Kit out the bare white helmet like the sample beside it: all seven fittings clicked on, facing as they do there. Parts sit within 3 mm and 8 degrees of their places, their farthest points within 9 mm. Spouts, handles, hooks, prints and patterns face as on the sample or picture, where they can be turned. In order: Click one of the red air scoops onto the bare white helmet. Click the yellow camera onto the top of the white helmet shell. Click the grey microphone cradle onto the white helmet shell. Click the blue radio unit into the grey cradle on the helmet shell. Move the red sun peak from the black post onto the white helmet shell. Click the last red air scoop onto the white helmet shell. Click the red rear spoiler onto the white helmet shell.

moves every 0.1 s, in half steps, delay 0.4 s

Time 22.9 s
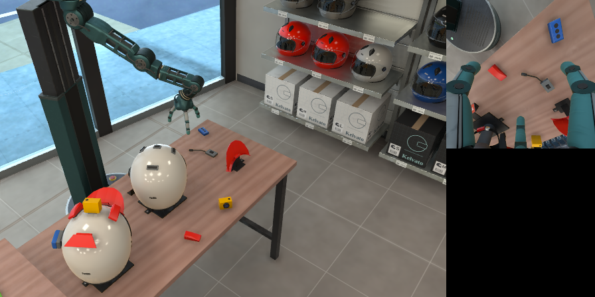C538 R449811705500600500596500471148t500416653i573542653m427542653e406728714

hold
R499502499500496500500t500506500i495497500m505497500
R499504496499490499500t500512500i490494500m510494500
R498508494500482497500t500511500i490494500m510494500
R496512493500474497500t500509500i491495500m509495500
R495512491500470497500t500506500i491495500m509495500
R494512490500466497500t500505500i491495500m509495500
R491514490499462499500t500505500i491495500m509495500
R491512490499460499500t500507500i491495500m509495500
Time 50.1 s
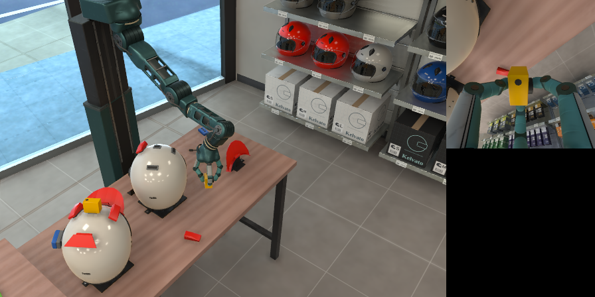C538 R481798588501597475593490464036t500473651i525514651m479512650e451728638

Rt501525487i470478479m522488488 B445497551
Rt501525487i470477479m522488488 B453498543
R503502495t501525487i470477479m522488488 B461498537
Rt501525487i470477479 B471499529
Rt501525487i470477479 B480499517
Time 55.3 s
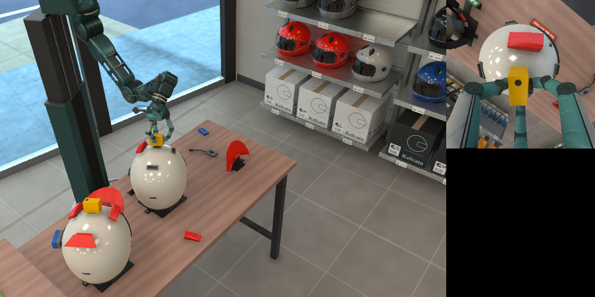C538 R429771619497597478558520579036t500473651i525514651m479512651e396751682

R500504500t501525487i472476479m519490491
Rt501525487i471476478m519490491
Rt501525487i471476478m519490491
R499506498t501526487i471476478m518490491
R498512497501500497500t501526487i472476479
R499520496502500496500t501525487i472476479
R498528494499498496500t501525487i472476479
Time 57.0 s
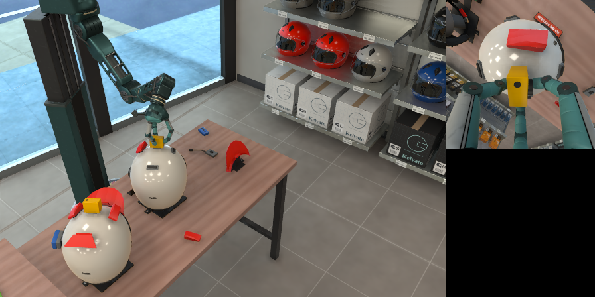C538 R429773619502596473558521579036t500473650i524514649m480512650e394754683

Ri469482482
hold
hold
R498498501t500513495i483490493m514492493
R498500501t500499500i499500500m501500500
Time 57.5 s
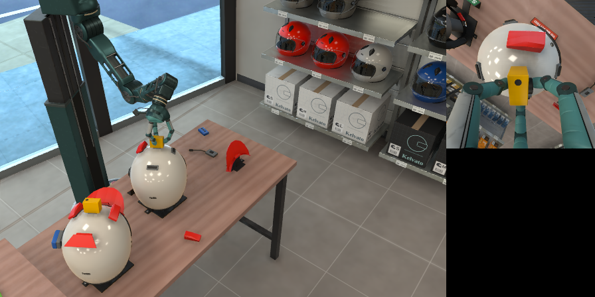C538 R429773619497597477558520579036t500473651i525514651m480512650e396752682

Ri501500500m499500500
R498498501t500499500i501501500m499501500
R499488503t500499500i501501500m499501500
R500474507t500498500i502501500m499501500
R505456514500496500500t500497500i503502500m498501500
R512446524501490502500i502501500
R523446537502482503500t500498500m495503500
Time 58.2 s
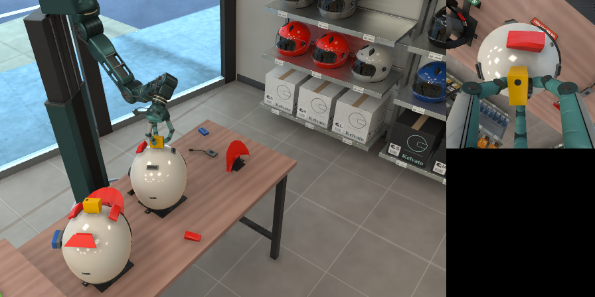C538 R429772619498597477558520579041t500470651i527515651m478513651e396752682

R536454548505472504500t500498501i501501501m494503501
R544468552505466504500t500498501m495503501
R545480554503464505500t500498501i502501501m496502501
R548494555505462504500
R548506555505462504500t500499500
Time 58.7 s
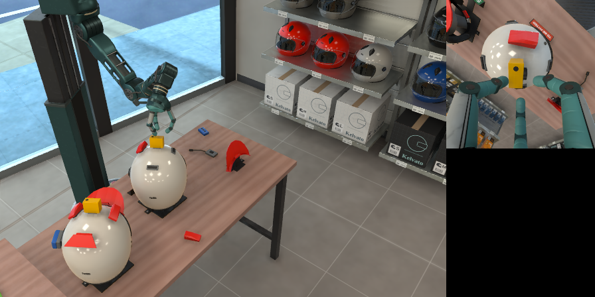C538 R432761624498598478552520583048t500467651i529517651m475515651e400749682

R550518555505462504500
R553528556507464503500
R553534556507464503500
R552536554507464503500
R550538551505462504500
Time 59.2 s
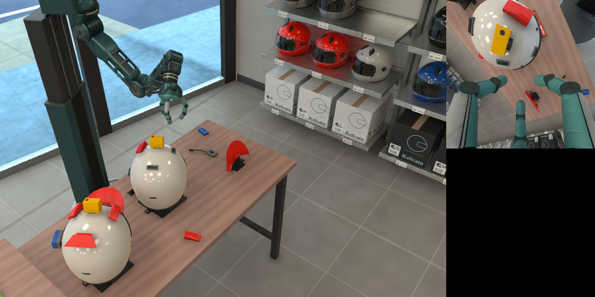C538 R444757639501598482520517596055t500464653i531518652m469518652e405748689

R549538549505462504500
R549538549505464504500
R546538549503464505500
R544542550503464505500
R544542552505464504500
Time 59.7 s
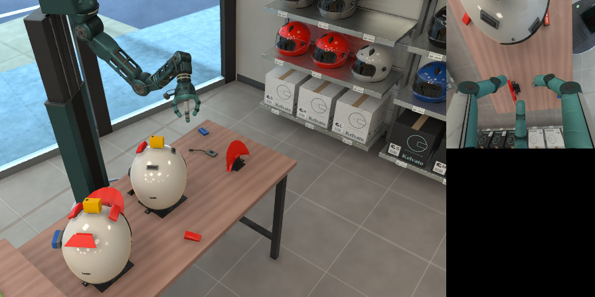C538 R459766653502599488485512598055t500464652i531518652m469518652e406751697

R542544556507462503500
R541546559507462503500
R539552563506464501500
R536554563506466501500
R527556557506470501500
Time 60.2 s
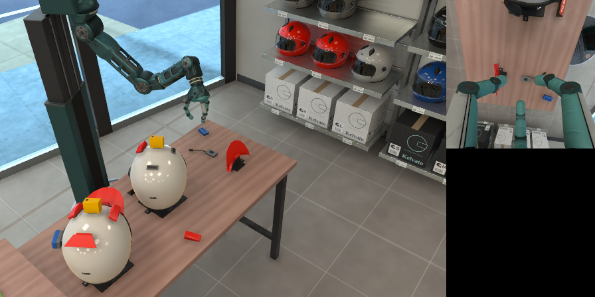C538 R471777667500600493452507588055t500464652i531518652m469518652e406752703

R521552548504476499500
R512546531504486499500
R505536518503492498500
R502520506
R500506500500500500500
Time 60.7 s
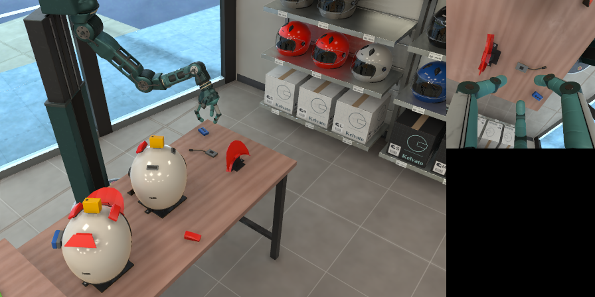C538 R481791684499600498426501568055t500464652i531518653m469518652e406753709

hold
R500500500
hold
R500506500e498508501
R500518500e498520501
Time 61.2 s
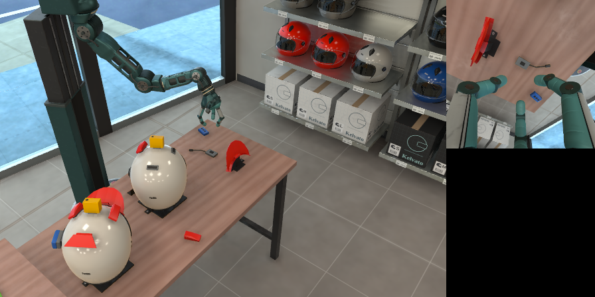C538 R483799688500600500421500562055t500464652i531518653m469518652e405754710

R500530500e500532500
R500542500e498540501
R500552500e497544499
R500552500e497544499
R500546500e498544501
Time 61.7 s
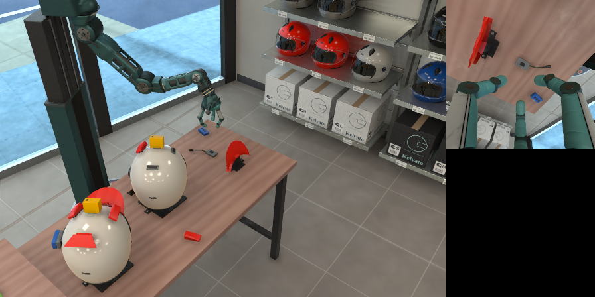C538 R483802689500600500422500562055t500464652i531518653m469518652e405756710

R500540500e500544500
R500544500e500546500
R500546500e498546501
R500544500e497544499
R500540500e500542500
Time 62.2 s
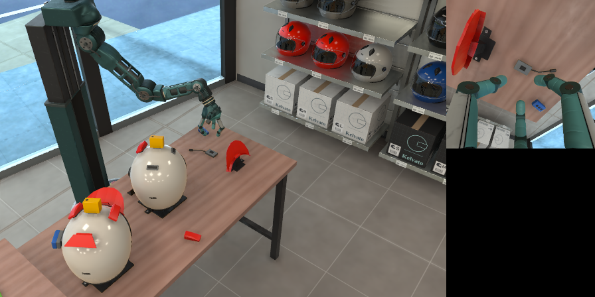C538 R483815689500600500422500562055t500464652i531518653m469518652e405768710

R500540500e500542500
R500544500e498544501
R500542500e498544501
R500542500e500544500
R500534500e500542500
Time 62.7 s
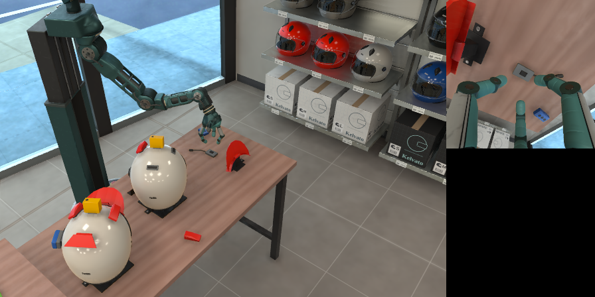C538 R483827689500600500422500562055t500464652i531518653m469518652e405780710

R500524500e500536500
R500510500
hold
hold
hold
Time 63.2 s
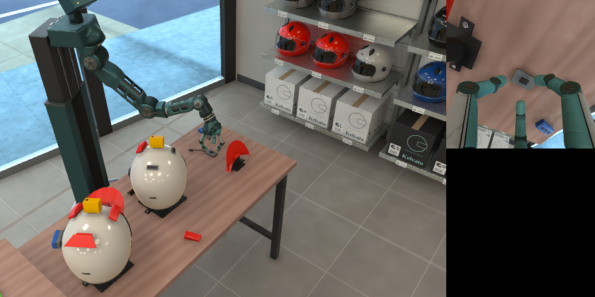C538 R483837689500600500422500562055t500464652i531518653m469518652e405791710

hold
R500516500
R500530500
R500538500
R500540500
R500534500
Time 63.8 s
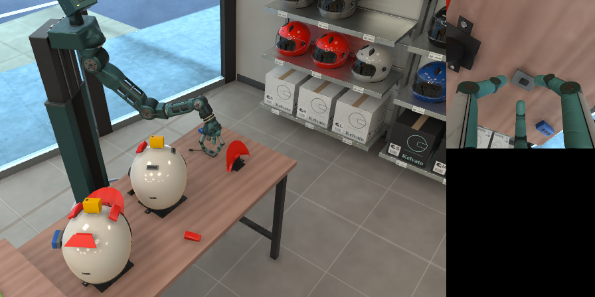C538 R483838689500600500422500562055t500464652i531518653m469518652e405794710

R500524500
hold
hold
R500504500
Rt500503500i498499500m502499500
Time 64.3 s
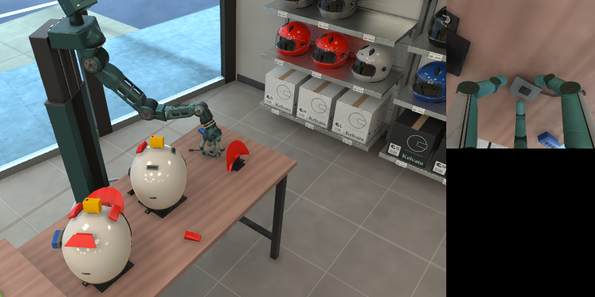C538 R483847689499600500422500562055t500464652i531518653m469518652e404794710

Rt500508500i493496500m506496500
Rt500512500i490494500m510494500
Rt500510500i490494500m510494500
Rt500510497i488493496m512493496
Rt500517491i476486487m523487487
Rt500524487i468481479m531482480
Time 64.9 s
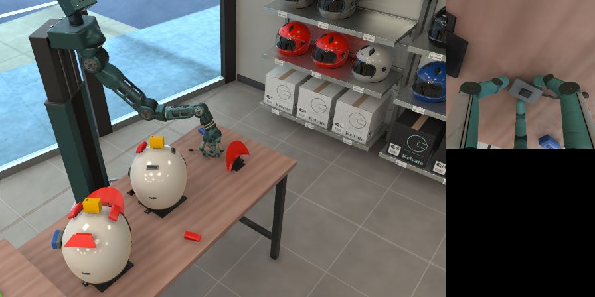C538 R483848688500600500422500562047t500469652i528516652m472516652e404794710

R500504500t500522488m531482480
hold
hold
R500490500i468482480
R497474499502500499500i468482480
R492454498502502496500
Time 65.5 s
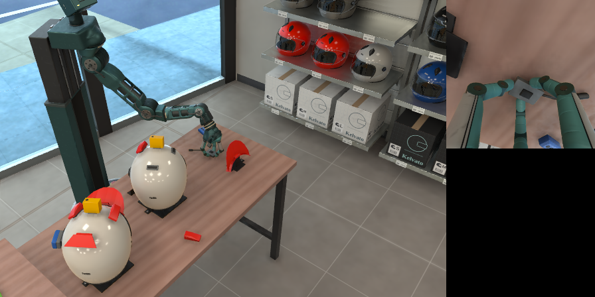C538 R483848688500600500422500562033t500478650i523513652m477513651e404794710

R479442495504506492500
R458436488508508487500
R433438483512510482500t500520490i468483480m532483480
R413448480514514478500
R399460477516514477500i468483480m532483480
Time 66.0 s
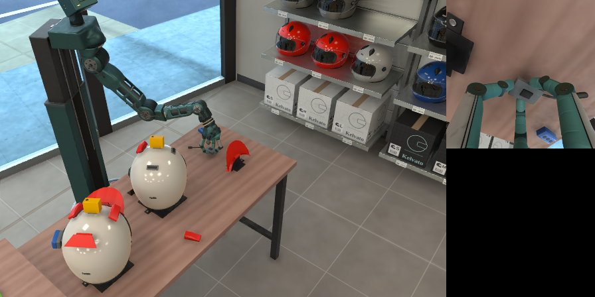C538 R482841688502600501422501563033t500478650i523513652m477513651e403795710

R392472475517514476500i468483480m532483480
R391480473517516476500i468483480m532483480
R390488472515516475500i468483479m532483479
R390492472515514475500i468483479m532483479
R391496469516514474500t500519490i468483479m532484479
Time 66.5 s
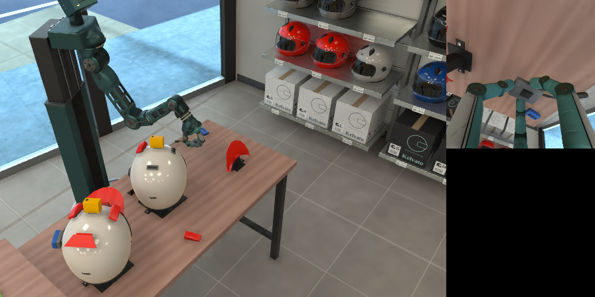C538 R461827684522597511431507572033t500478650i523513652m477513651e386806708

R393496465515514475500i467483479m532484479
R395494458516514477500i467483479m532484479
R399492453515516480500i467484479m532484479
R403488451514516481500i467484479m532484479
R403484448513516484500i467484479m532484479
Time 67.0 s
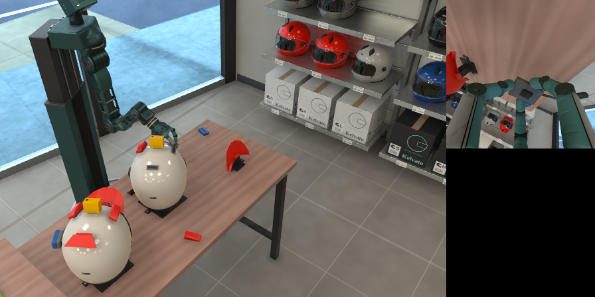C538 R432824676547586520444511582033t500478650i523513651m477513651e358815712

R409484439513514484500i467484479m532484479
R415484430514514481500i467484479m532484479
R427484419513512476500i467484479m532484479
R437484410513512474500i467484479m532484479
R450482403512512472500i467484479m532485479
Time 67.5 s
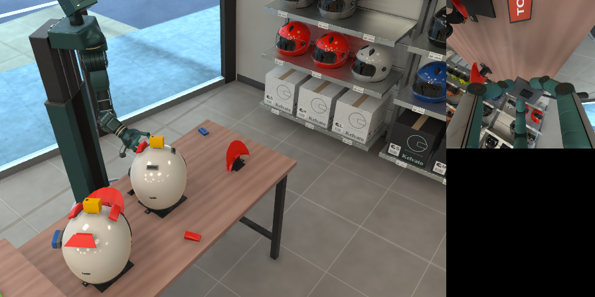C538 R406820663566572522459510591033t500478650i523513651m477513651e348816721

R458480400511514470500i467484479m533485479
R462478400510516469500i467484479m533485479
R464476399510516469500i467484479m533485480
R467476404510516469500i467484479m533485480
R472476407511518470500t500519491i467484479m533485480
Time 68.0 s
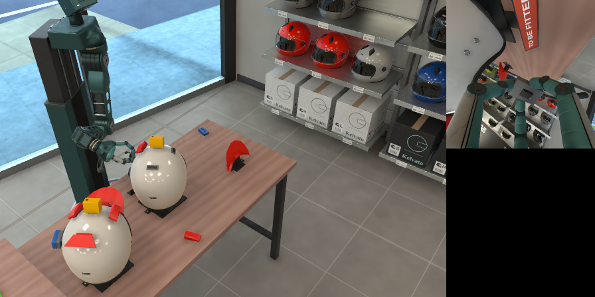C538 R389815640583551521472507596033t500478650i523513651m477513651e346815705

R480478419512518475500i466485479m533485480
R490482434510514479500i466485479m533485480
R504490453507510485500i466485479m533485480
R516496470503508491500i466485479m533485480
R514498485i466485479m533485480
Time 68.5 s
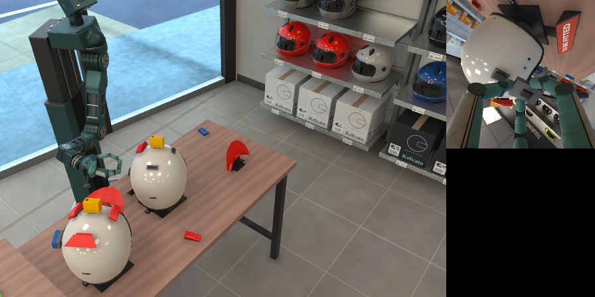C538 R381807613597523511488503599033t500478650i523513651m477513651e340809688

Ri466485479m533485480
Ri466485479m533485479
R498500501i466485479m533485479
Ri466485479m533486479
Ri466485479m533486479
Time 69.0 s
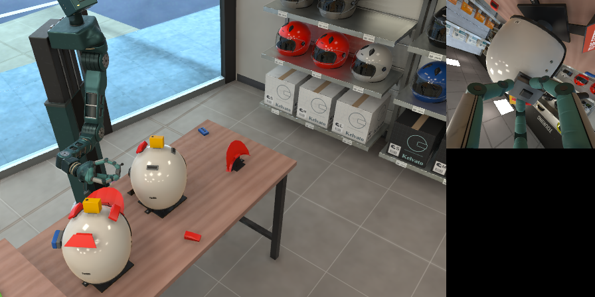C538 R382805603599512505495499600033t500478650i523513651m477513651e339806682

R510500500t500518491i466485478m533486479
R528500502502500499500i466485478m533486479
R538500503i466485478m534486479
R537502501i466485478m534486479
R529502499i466485478m534486479
R517502500i466485478m534486478
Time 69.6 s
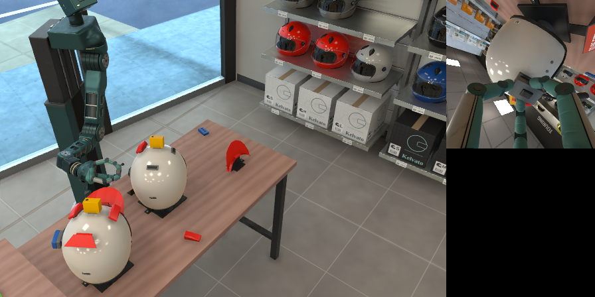C538 R383805603599512505495499600033t500478650i523513651m477513651e339807682

R510500500i466485478m534486478
R510500500i466485478m534486478
R508500502i465485478m534486478
Ri465485478m534486478
R503500501i466485479m534486479
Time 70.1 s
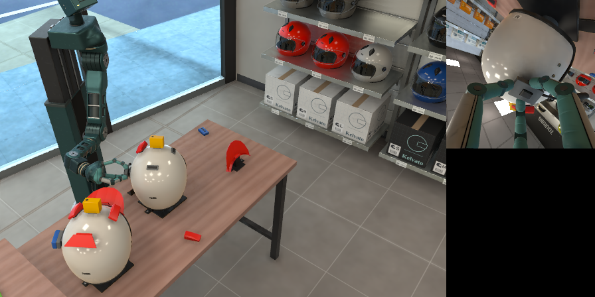C538 R391806604599512505495499600033t500478650i523513651m477513651e343807683

Ri466485479m534486479
Ri465485478m534486478
R506502501500502500500t500517492i465485478m534486478
R513502501500508500500i465485478m534486478
R519502504500510500500i465485478m534486478
R526504502498510501500i466486480m534486479
R530504501498510501500i466486480m533487480
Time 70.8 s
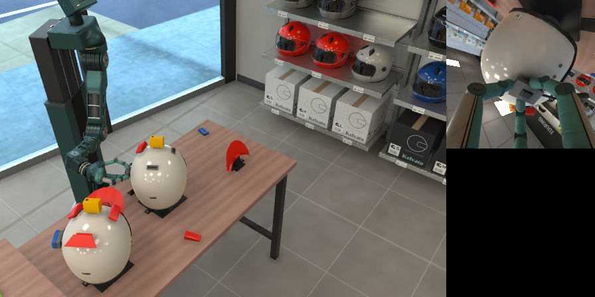C538 R392806604599512505495499600033t500478650i523513651m477513651e343808683

R533504502500508500500t500521489i470482482m530483482
R534504500
hold
hold
R520502501500492500500
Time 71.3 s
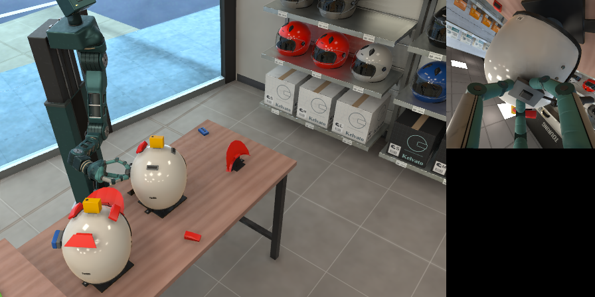C538 R393806604599513497503500600033t500478650i523513650m478513650e345810688

R507502500502484499500
R500500500503486501500
R493498500501492502500
R494498502500496500500
hold
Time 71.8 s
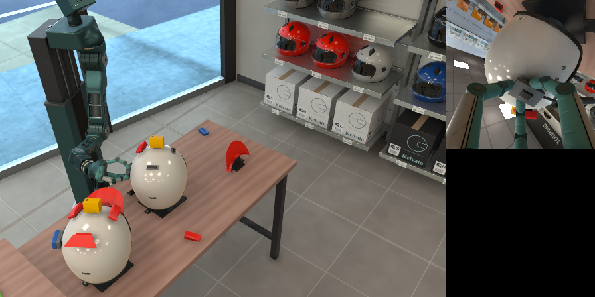C538 R393806604599512497503500600033t500478650i523513650m478513650e344810687

hold
R498500501t500516492i476486487m524486487
R501500502t500505498i491495497m509495497
Rt500499500i501500500m500500501
R497500502t500499500m499500500
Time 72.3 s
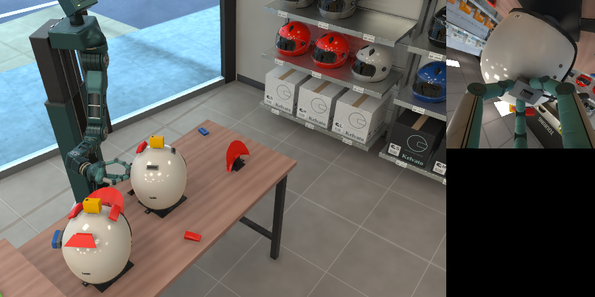C538 R392806604599512505495499600033t500479650i523513651m477513651e343808683

R488498501t500499499i501501499m499501499
R475498503t500499500i501501500m499501499
R460502516499498503500t500493500i504503500m496502499
R451508531500498507500t500491502i505503501m495503501
R453518555498498511500t500492501i503502501m496502501
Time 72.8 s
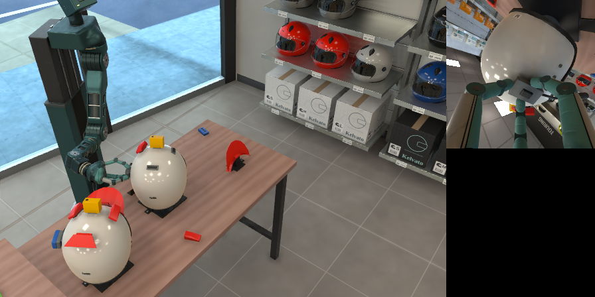C538 R392806604599512505495499600038t500476651i525515652m475514652e343808683

R459526575497498517500t500496501
R470532589499496520500t500498501i501500501
R480532597500496522500
R492532601502494523500t500499500
R506532603504494524500
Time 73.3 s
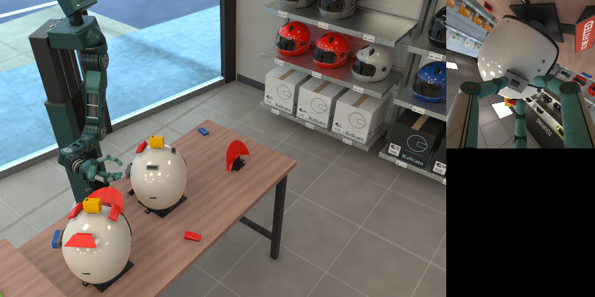C538 R382808610598517506494499600051t500467652i530517652m470517652e340809688

R522532599508492526500
R536530597509492528500
R550528589509490528500
R564526582509488528500
R573526574508486529500
